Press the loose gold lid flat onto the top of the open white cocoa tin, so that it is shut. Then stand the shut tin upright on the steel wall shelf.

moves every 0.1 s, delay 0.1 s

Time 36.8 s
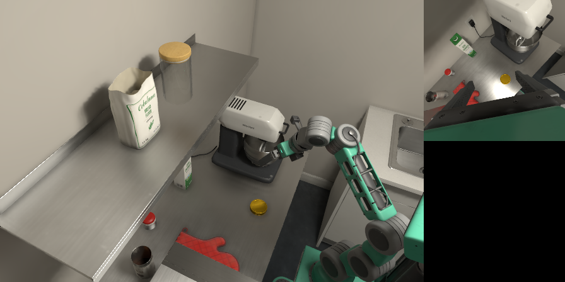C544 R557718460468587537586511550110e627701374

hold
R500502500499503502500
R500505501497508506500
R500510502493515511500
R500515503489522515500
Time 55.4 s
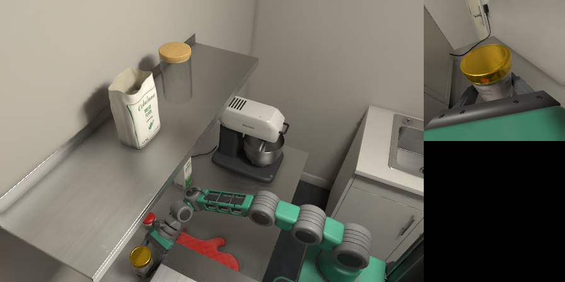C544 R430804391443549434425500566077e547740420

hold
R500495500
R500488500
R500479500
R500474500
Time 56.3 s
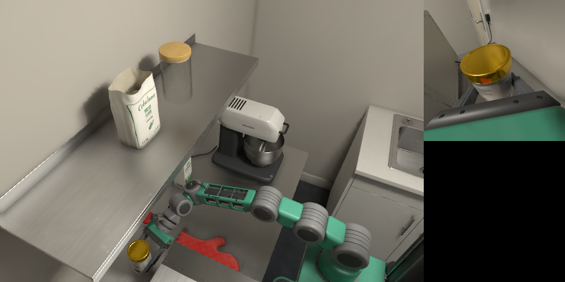C544 R430792391443549435425500566077e548733419

hold
hold
R501494504501501500500
R504488509501503499500
R507479515502505499500
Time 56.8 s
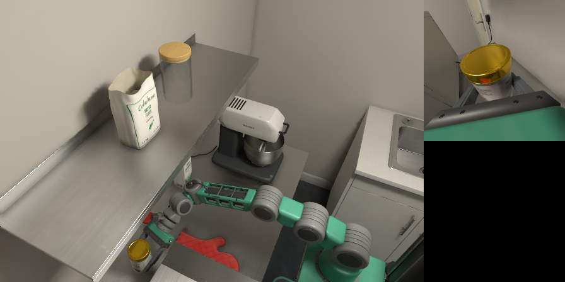C544 R430791391442549435425500566077e549731419

R510473519502507498500
R514465523503509498500
R519460525503511498500
R524456524504513499500
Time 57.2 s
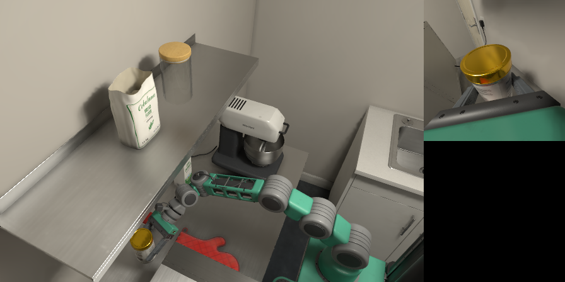C544 R434780399437552442432499573077e555714419

R527456520504514499500
R529457516504514499500
R531457514503514499500
R533458510503514500500
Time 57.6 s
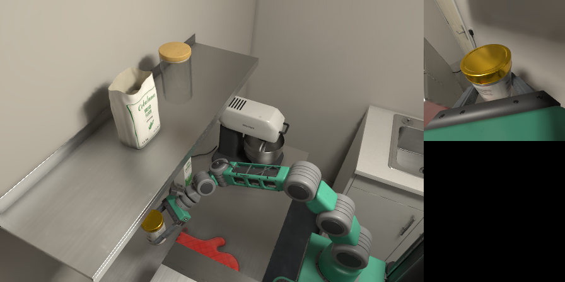C544 R445762408427555459448495585077e573690412

R534457506504513501500
R535457503504513501500
R535457501503512501500
R534458499503512501500
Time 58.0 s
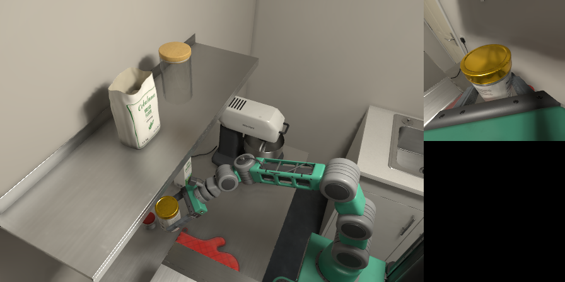C544 R460744411420555477466490594077e595675400

R534457497503511501500
R534456495503510501500
R533455495503510501500
R532455495502509501500
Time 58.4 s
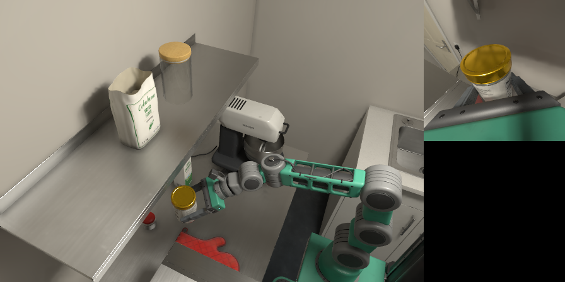C544 R475726410416554492482486597077e617670389

R531454495502508501500
R529453496502508502500
R528451496501508502500
R527450497501507502500
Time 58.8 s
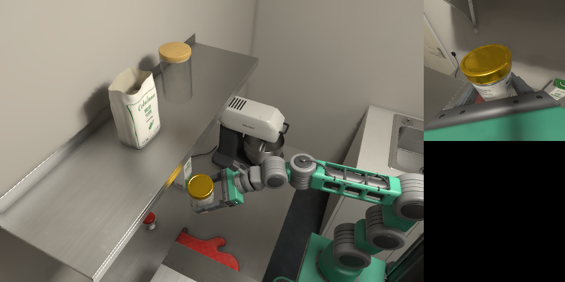C544 R488707409415552505495482598077e636671383

R525448498501507502500
R522447500500507502500
R519446502500507502500
R515445505499506502500
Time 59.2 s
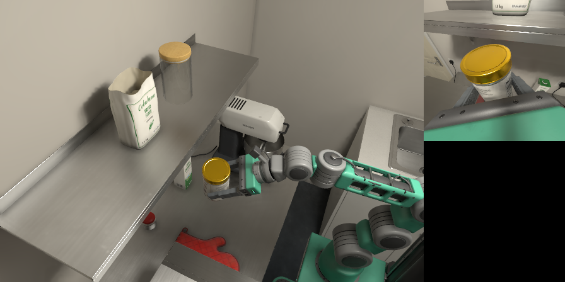C544 R499687408414549514505481598077e647674384

R512445509498506502500
R506446514498507502500
R501447519498508502500
R493451524497508502500
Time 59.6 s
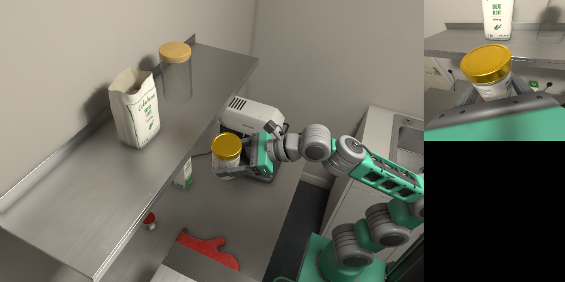C544 R504664412415548521515484598077e645673386

R486456530496508503500
R478465537495509503500
R472474541495510502500
R467484542496510502500
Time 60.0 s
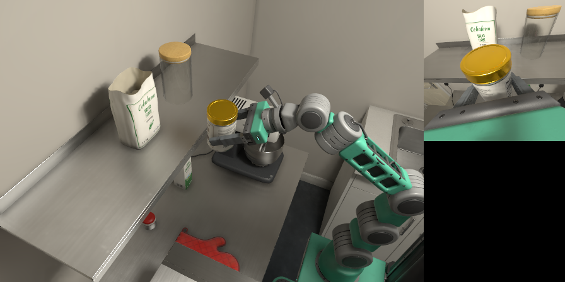C544 R499646424416547528527490596077e628669387

R464494542496510502500
R465503539496509501500
R468509535497509501500
R473513528498507501500
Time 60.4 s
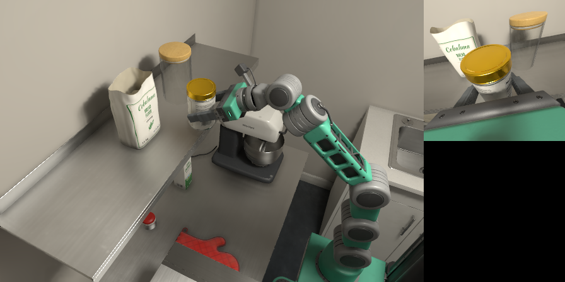C544 R485643441421549536540497592077e604671393

R481514520499505501500
R490513511500503501500
R496511504
R499511500500501500500
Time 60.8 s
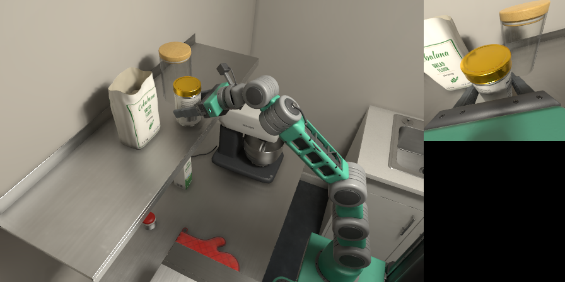C544 R476649450423549541547500588077e595673395

R500509500
R500506500
hold
hold
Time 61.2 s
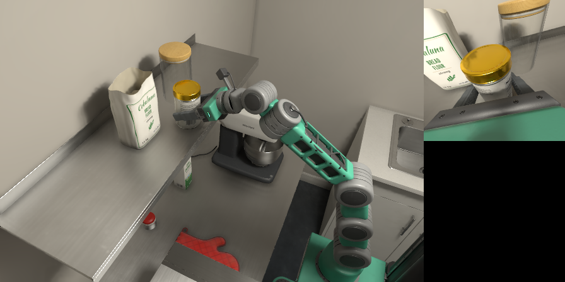C544 R476651450423549542548500588077e598672395

R499505500500500499523
hold
hold
hold
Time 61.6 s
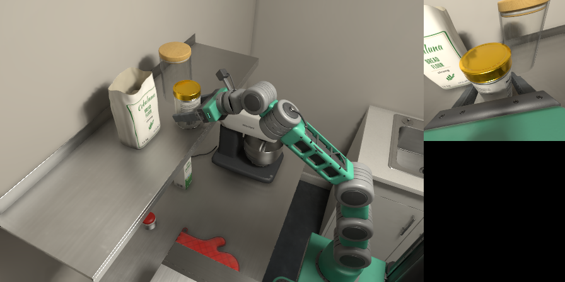C544 R476653450424549542548500588085e598672395

hold
hold
R501500500
R507499497
R515497492
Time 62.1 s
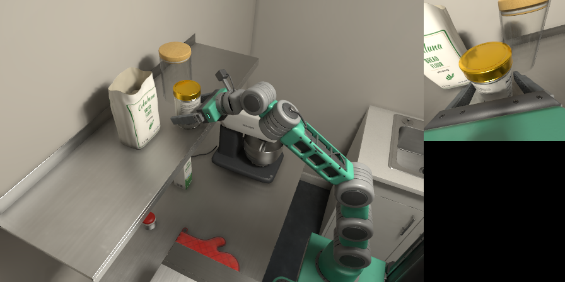C544 R476653450424549542548499588100e598672394

R526494486
R534492481
R540491479
R539492479
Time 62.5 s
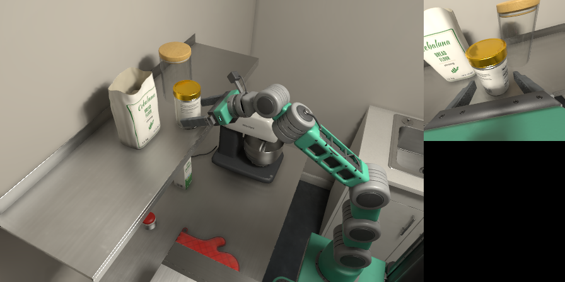C544 R486650445423549542548499588100e608670391

R532494484
R522496489
R511499494
hold
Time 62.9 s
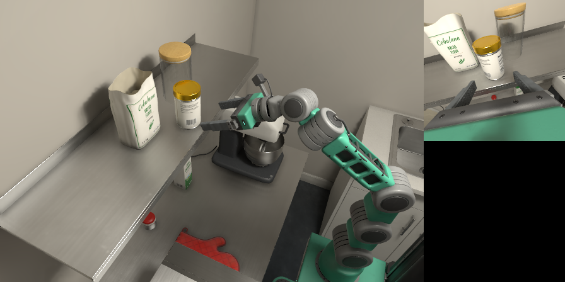C544 R499647438423549542548499588100e620669388

hold
hold
R500500501
hold
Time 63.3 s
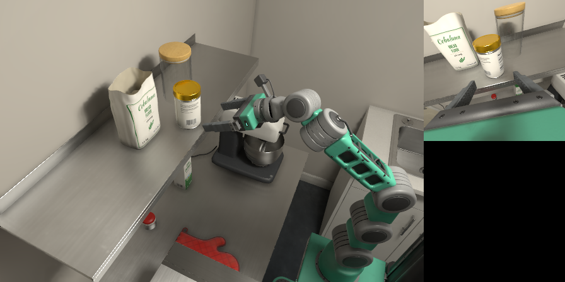C544 R500648437424549542548499588100e620669388

hold
hold
hold
hold
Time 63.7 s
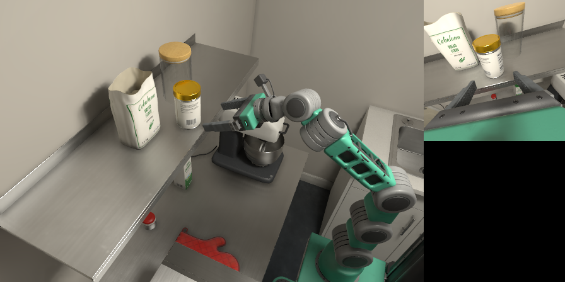C544 R500648437424549542548499588100e620669388

hold
hold
hold
hold
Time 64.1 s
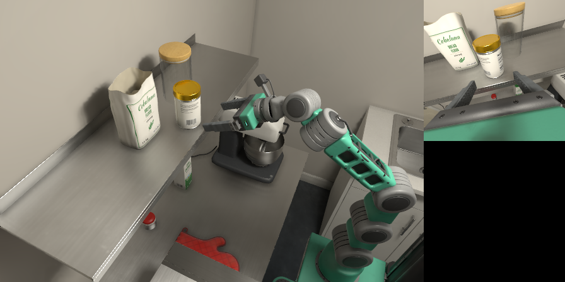C544 R500648437424549542548499588100e620669388

done
